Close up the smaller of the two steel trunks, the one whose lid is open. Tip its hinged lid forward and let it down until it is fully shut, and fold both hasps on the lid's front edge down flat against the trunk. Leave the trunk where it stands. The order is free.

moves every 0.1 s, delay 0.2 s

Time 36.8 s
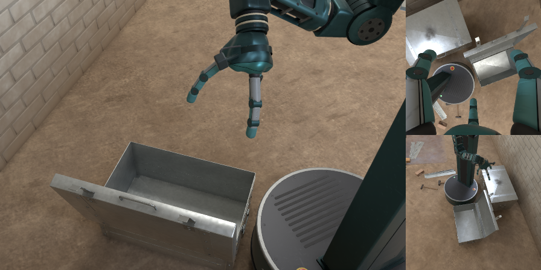C547 R515640399480595476464516592148t500416653i573542653m427542653e582611435

hold
R497498501498501500500t500506500i495497500m505497500
R491496501495503501500t500512500i490494500m510494500
R484492502491506501500t500511500i490494500m510494500
R478489503487509502500t500509500i491495500m509495500
R473486504486511502500t500506500i491495500m509495500
R471484504486511501500t500505500i491495500m509495500
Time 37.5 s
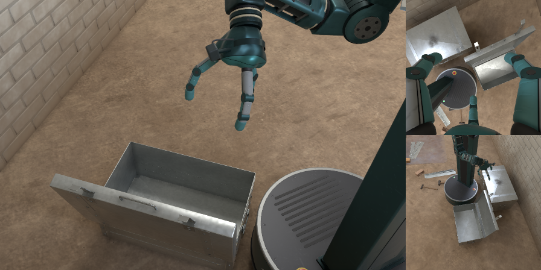C547 R509637399476591466471527592126t500429653i561535653m438536653e580611436

R470483504486512501500t500505500i491495500m509495500
R468483505486513501500t500507500i491495500m509495500
R466482505487514499500t500508500i491495500m509495500
R464481505488514498500t500508500i490494500m510494500
R462481505489514496500t500508500i490494500m510494500
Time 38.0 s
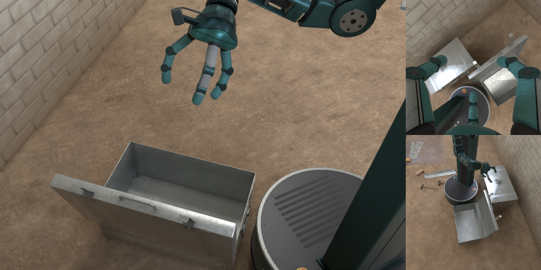C547 R492628401465580451492549587098t500439653i548528653m452528653e574608440

R460481505491515494500t500508500i490494500m510494500
R460480504493516493500t500508500i490494500m510494500
R462481503496515492500t500509500i489494500m511494500
R468484503498512493500t500512500i489494500m511494500
R475487503499510494500t500512500i489494500m511494500
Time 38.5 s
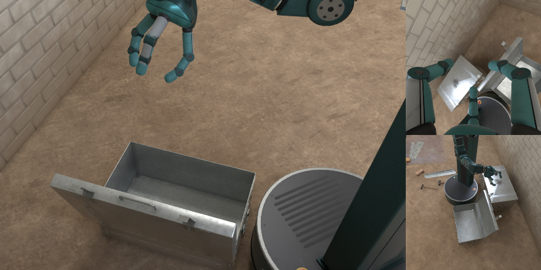C547 R471617404460577449520561576067t500451653i533519653m467519653e561602441

R485492502500506496500t500513500i495497500m505497500
R495496501t500513499i496498499m504498499
Rt500505499i493496498m507496498
R501499500t500514494i479488490m521488490
Rt500504500i500500501m500500501
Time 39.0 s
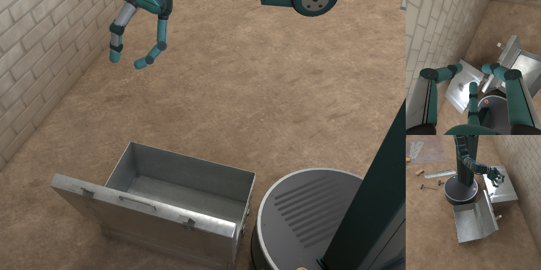C547 R464614405461579452531560574039t500470652i523513652m477513652e555598441

Rt500509498i493496497m507496497
Rt500497503i511506504m489506504
Ri507504502m493504502e500503500
hold
Re498507500
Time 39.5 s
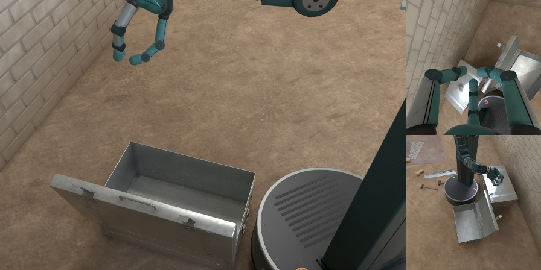C547 R464614405460579452531560574030t500475652i519511651m481511651e555599441

Re497508500
Re497509500
Re497508500
R500499500e496510500
Re496511500
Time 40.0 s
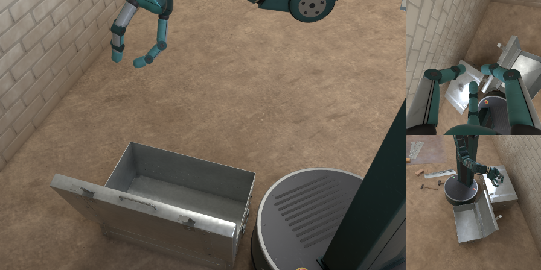C547 R464614405460579452531560574035t500474652i522513652m478513652e554603441

Re495512500
Re495513500
Re494513500
Re493514501
Re493514501
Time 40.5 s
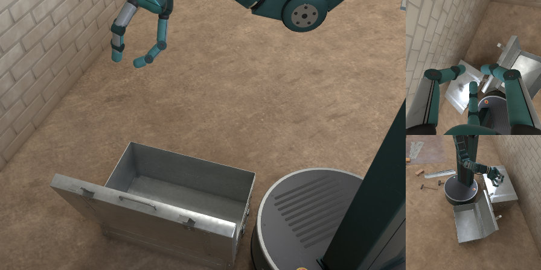C547 R464614405460579453531560574035t500474652i522513652m478513652e551609441

Re492514501
Re492514501
Re491514501
Re491513501
Re491513501
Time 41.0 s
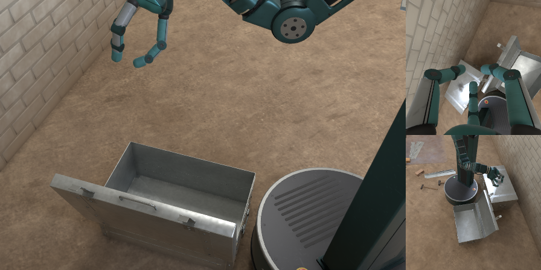C547 R464614405460579453531560574035t500474652i522513652m478513652e546616442

Re491512501
Re491512501
Re491511501
Re491511501
Re491511501
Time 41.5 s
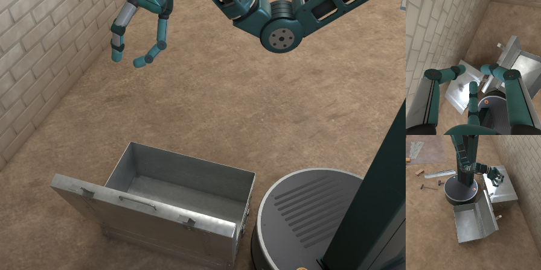C547 R464614405461579452531560574035t500474652i522513652m478513652e541623442

Re491510501
Re491510501
Re491510501
Re491509501
Re491508501
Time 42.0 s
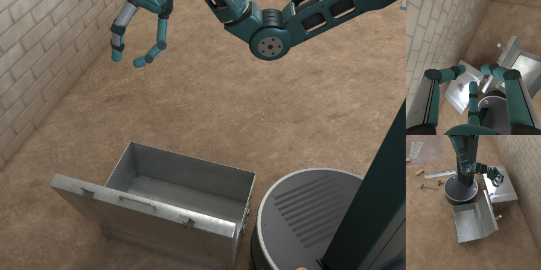C547 R464613405460579452531560574035t500474652i522513652m478513652e536628442

R500500500e491508501
Re491508501
Re492508501
Re492507501
Re493506500
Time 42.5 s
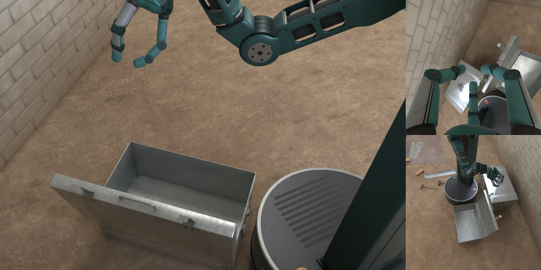C547 R464614405460579452531560574035t500474652i522513652m478513652e531632443

Re494505500
R500500500e495504500
Re496504500
Re497503500
Re498503500
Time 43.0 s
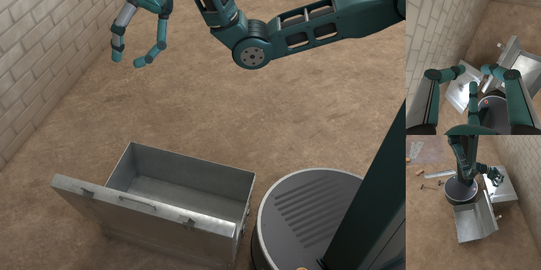C547 R464614405460579453531560574035t500474652i522513652m478513652e528634443

Re498503500
hold
R500501500
hold
hold
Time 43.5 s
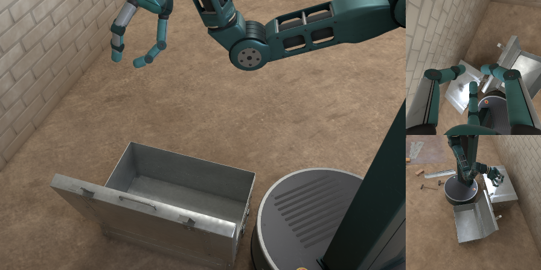C547 R464614405460579452531560574035t500474652i522513652m478513652e527635443

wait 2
R501502500e500504500
R501505500e500507500
R500508500e500509500
R499511501e500512500
R500515500e500516500
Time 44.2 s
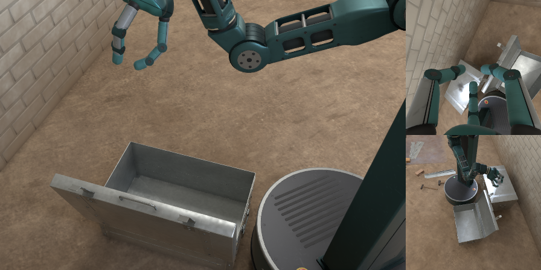C547 R464616405460579452531560574035t500474652i522513652m478513652e527637443

R500518500e500519500
R500521500e500521500
R500524500e501524500
R500526500e502526500
R500526500e502526500
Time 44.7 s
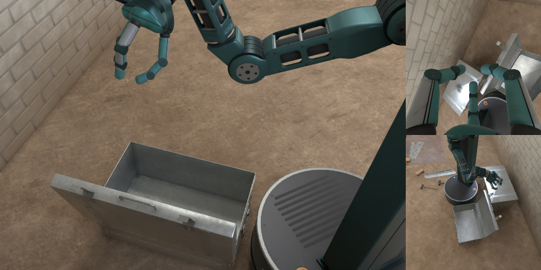C547 R464626405461579452531560574035t500474652i522513652m478513652e527647443

R500524500e501524500
R500523500e501523500
R500520500e500521500
R501521500e500522500
R501522500e500523500
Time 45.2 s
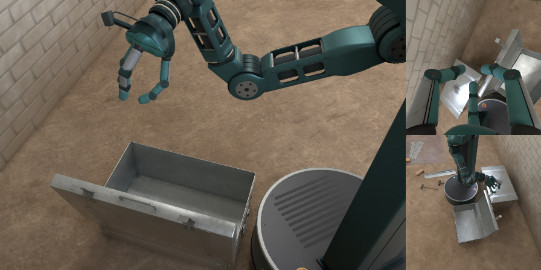C547 R464639405460579452531560574035t500474652i522513652m478513652e527660443

R500523500e500523500
R500522500e500523500
R500522500e500523500
R500523500e501523500
R500522501e501522500
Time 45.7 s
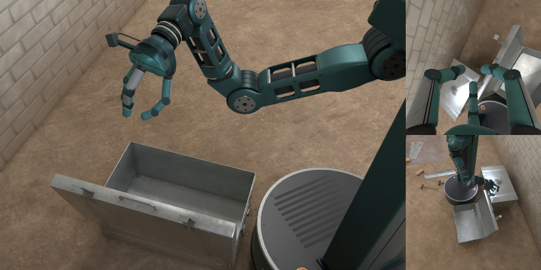C547 R464651405460579452531560574035t500474652i522513652m478513652e527672443

R500520500e500521500
R500520500e500521500
R500520500e500521500
R500522500e501522500
R500520500e500520500
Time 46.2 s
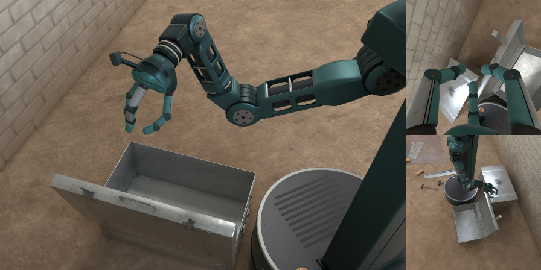C547 R464663405460579452531560574035t500474652i522513652m478513652e527684443

R500519500e500520500
R500520500e500521500
R500521500e500522500
R500522500e500523500
R500522500e500523500
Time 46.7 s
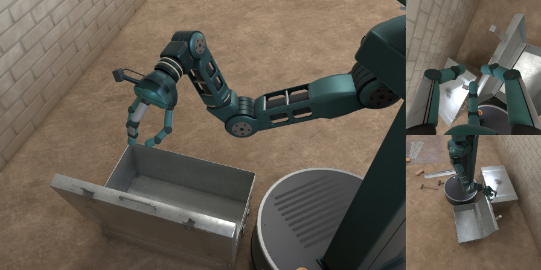C547 R464674405460579452531560574035t500474652i522513652m478513652e527695443

R500523500e501523500
R500521500e501522500
R500521500e501522500
R500519500e500521500
R500521500e500522500
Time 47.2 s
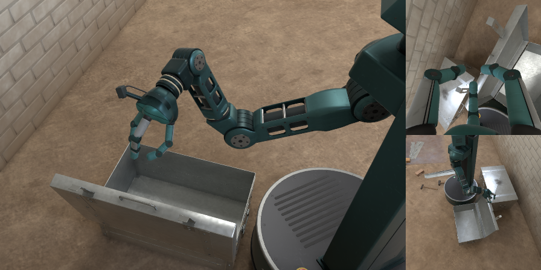C547 R464685405460579452531560574035t500474652i522513652m478513652e527706443

R501522500e500523500
R501523500e501524500
R500521500e500521500
R500521500e500521500
R500521500e500522500
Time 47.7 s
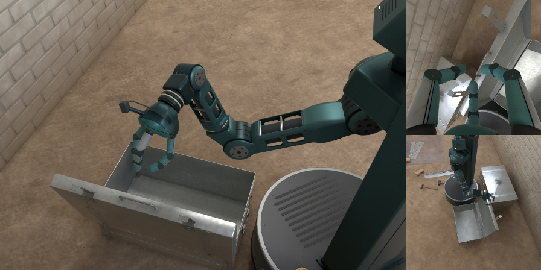C547 R464697405460579452531560574035t500474652i522513652m478513652e527718443

R500522501e500523500
R500521501e500522500
R500520500e500521500
R500518500e499519500
R500515500e498516500
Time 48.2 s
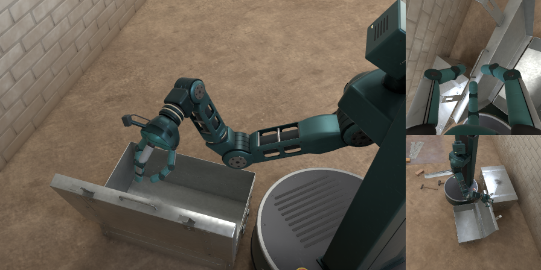C547 R464708405460579452531560574035t500474652i522513652m478513652e527729443

R500511500e499512500
R500507500e500508500
R500504500
hold
hold
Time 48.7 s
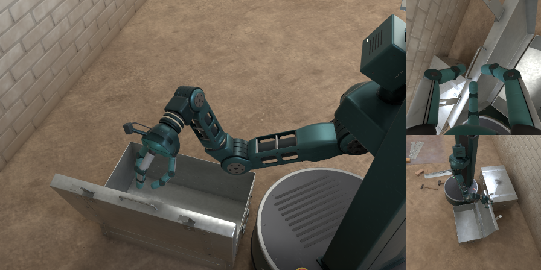C547 R464713405460579452531560574035t500474652i522513652m478513652e527735443

R498508496500501500500
R494515492
R492520489
R491520489499500500500t500503500i498499500m502499500
R491519489t500505500i496498500m504498500
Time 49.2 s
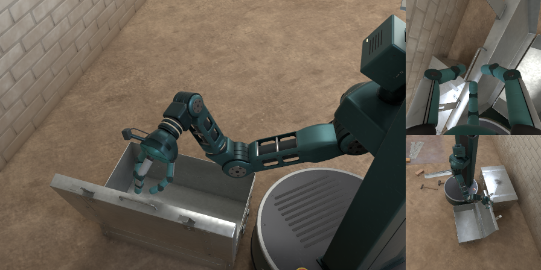C547 R462719403460579453532560573035t500474652i522513652m478513652e528738441

R492516490t500505500
R493512490t500505500i496498500m504498500
R494510491t500505500i496498500m504498500
R496505494t500505500i496498500m504498500
Rt500505500i496498500m504498500
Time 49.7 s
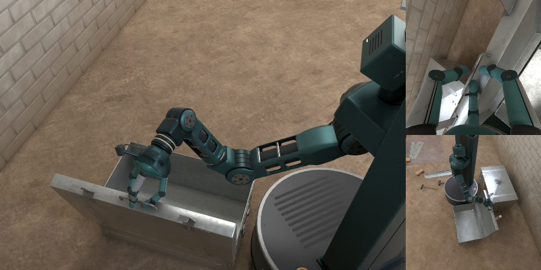C547 R457726397460578452532561573023t500481652i518510652m482510652e530741438

Rt500505500i496498500m504498500
Rt500505500i496498500m504498500
Rt500505500i496498500m504498500
Rt500505500i496498500m504498500
Rt500505500i496498500m504498500
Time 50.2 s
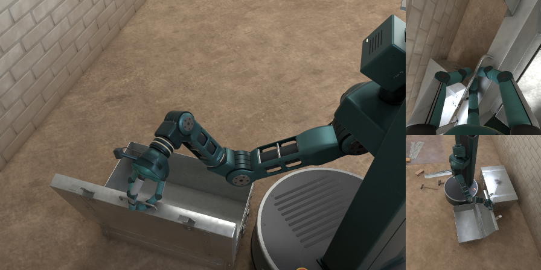C547 R457727397460578452532561573010t500489653i512507652m488507652e530741437

R500500502t500505500i496498500m504498500
R502498507500501502500t500504500i496497500m504497500
R505495515500502504500i495497500m505497500
R508493525500503506500t500503498i498499499m502499499
R510493534500504508500t500512493i488493492m512493492
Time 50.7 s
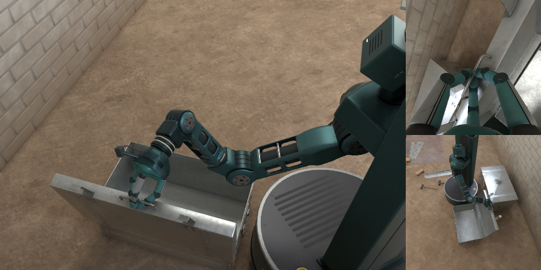C547 R458726400457577453531562573001t500492654i508505653m492505653e531743439

R513493543501504508500t500523485i475485479m525485479
R515494549502504507500t500533475i464479464m536479464
R516497552503503507500t500530478i467481468m533481468
R516500552503502506500t500530478i468481468m533481467
R516503553504502504500t500530477i467481467m534480466
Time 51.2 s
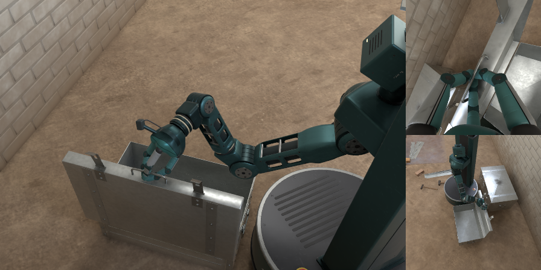C547 R465723422444571458527564572000t500495652i505503651m494503651e536749452

R516506553504501503500i467481466m534480465
R516510551504501503500t500532475i465480463m536479463
R516513550503501502500t500533474i465480462m536479462
R515516550502500502500
R514520550501500502500
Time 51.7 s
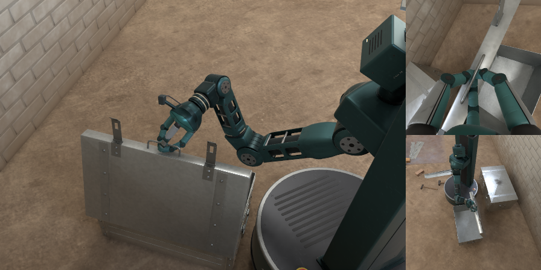C547 R474727450438570465525560576000t500495652i505503651m494503651e545753468

R515523548501500502500
R514526546500500502500
R514529544499500502500
R513532542498501502500
R512535540497501502500
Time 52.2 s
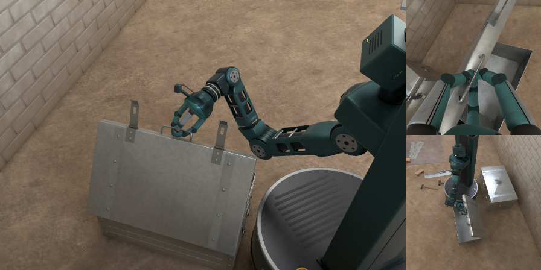C547 R482740475435568464523561576000t500495652i505503651m494503651e558759478

R512538538496500502500
R511540535496501502500
R511542533497501502500
R510545530498501501500
R509546527499502500500
